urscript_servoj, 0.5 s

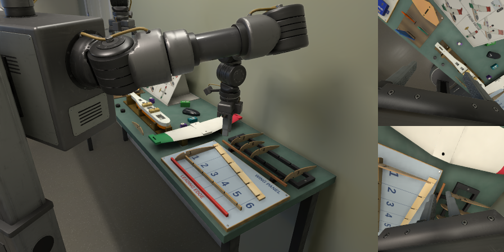R joints 107 52 -123 114 -68 2 54, 458 -374 73, 0 0 -100, 100 9 0, 24. L joints 123 11 -129 70 -72 41 144, 624 201 275, 0 0 -100, 0 -100 0, 110. Torso joints 762. Base. Camera -375 -668 548, 78 42 -46, 47 -88 0
servoj([1.8624, 0.9061, -2.1392, 1.9885, -1.1925, 0.0343, 0.9480]) # right
rq_move(200) # right
servoj([2.1495, 0.1888, -2.2551, 1.2165, -1.2534, 0.7211, 2.5158]) # left
rq_move(0) # left
set_torso([0.762])
set_base([0.000, 0.000, 0.0000])

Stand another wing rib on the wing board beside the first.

servoj([1.8149, 0.9033, -2.0741, 1.8448, -1.2345, 0.0653, 1.9058]) # right
servoj([2.1506, 0.1881, -2.2556, 1.2156, -1.2542, 0.7227, 2.5148]) # left
set_base([0.000, 0.000, 0.0002])
